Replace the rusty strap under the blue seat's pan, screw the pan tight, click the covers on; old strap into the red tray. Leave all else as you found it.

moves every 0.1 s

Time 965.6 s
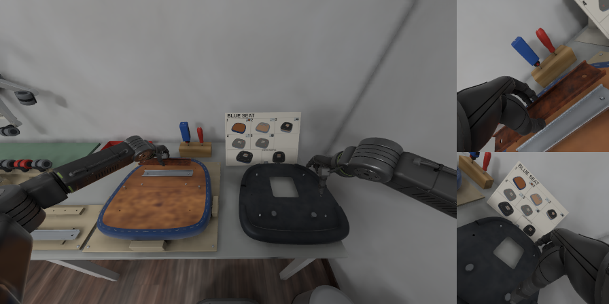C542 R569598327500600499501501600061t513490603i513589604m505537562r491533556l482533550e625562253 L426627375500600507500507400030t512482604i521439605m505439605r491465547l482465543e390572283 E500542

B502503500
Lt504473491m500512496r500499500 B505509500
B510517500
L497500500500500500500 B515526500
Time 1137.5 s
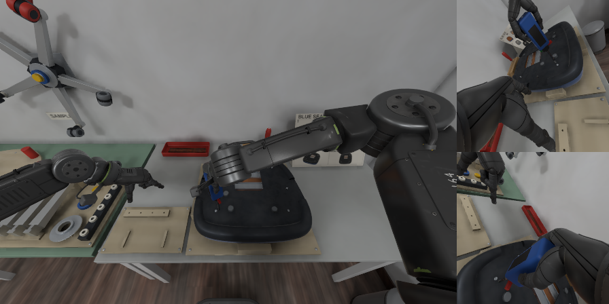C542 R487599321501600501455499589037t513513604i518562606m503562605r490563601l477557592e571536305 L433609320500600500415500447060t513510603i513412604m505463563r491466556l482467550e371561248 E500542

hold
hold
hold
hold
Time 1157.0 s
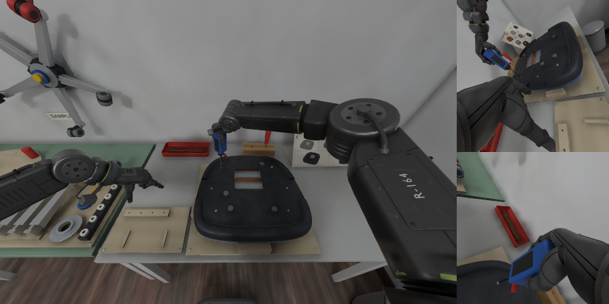C542 R489600376497600504455495589036t499514603i519559605m505565605r489568603l477557592e560541308 L433609320500600500415500447060t513510603i513412604m505463563r491466556l482467550e371561249 E500542

hold
Rt509521497
R503506500
R503506500t517521499i499493499m498489498r501495499
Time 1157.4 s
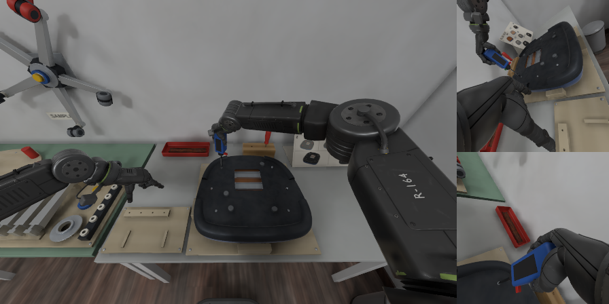C542 R489600376496600504454494589033t491515600i519556604m507565605r489567603l477557592e560541308 L433609320500600500415500447060t513510603i513412604m505463563r491466556l482467550e371561249 E500542

Rt521521499m497489498
Rt524522499i499496499
Rt526522499
Rt527523499r500497500
Rt528523498i499495499
hold
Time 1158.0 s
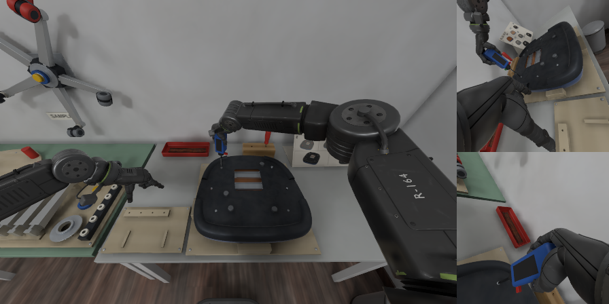C542 R489600376496600505453494588033t492515601i519556604m507565605r489567602l477557592e560542308 L433609320500600500415500447060t513510603i513412604m505463563r491466556l482467550e371561249 E500542

Rt530524498
Rt531524497m496489497
hold
hold
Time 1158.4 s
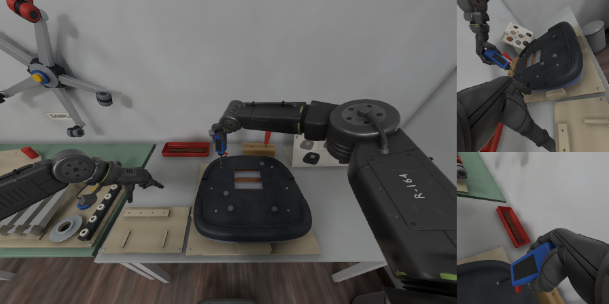C542 R489600376497600504453494588034t493514601i519556604m507565605r489566602l477557592e560542308 L433609320500600500415500447060t513510603i513412604m505463563r491466556l482467550e371561249 E500542

hold
R502502499
R502498499499502500500
R502497499500496500500
R502497499500489500500
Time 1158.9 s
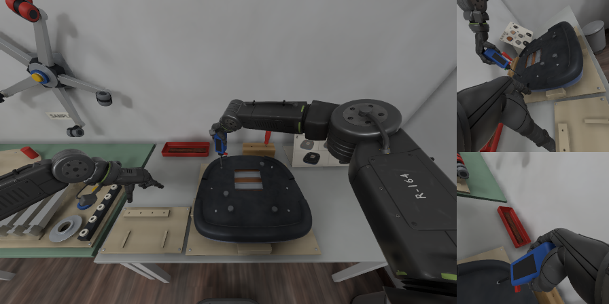C542 R489600376497600504451495587034t495514602i519557605m506565605r489566603l477557592e561542308 L433609320500600500415500447060t513510603i513412604m505463563r491466556l482467550e371561248 E500542

R502497498500484500500
R502497497500482500500i498492498m496487497r500497499
R501497497500481500500e503512501
R501497497500481501500
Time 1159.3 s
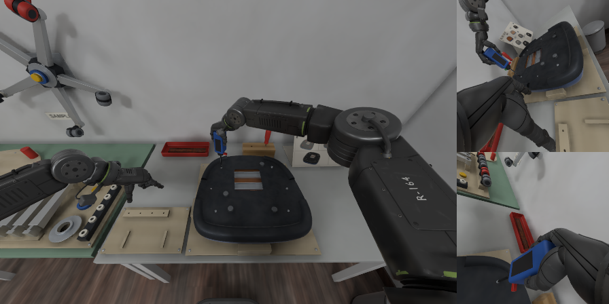C542 R490599375497600503435496576037t502513603i519559605m504566605r488565602l477557592e563546308 L433609320500600500415500447060t513510603i513412604m505463563r491466556l482467550e371561247 E500542

R501497497500480501500t520525495i498488497m498487497
R502497497500480501500t516525495m499488497r501499500
R502497497500480501500
R502496497501480500500t508524495i499486496
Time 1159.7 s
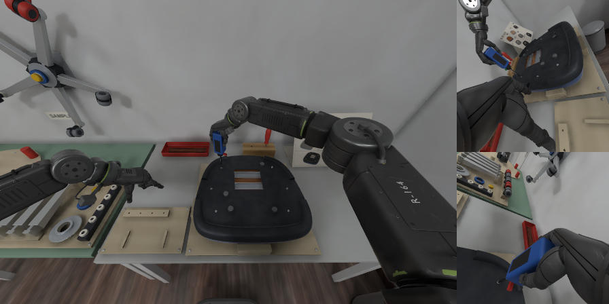C542 R490599374496600501416496554037t512513605i518562606m503564606r488563602l477557592e563551308 L433609320500600500415500447060t513510603i513412604m505463563r491466556l482467550e371561247 E500542

R502496497501482500500t505524494m500490497r502499500
R502495498501484500500t501524494m500492497
R502495498500485501500t498524494i500485496
R503496498500486501500t496524494
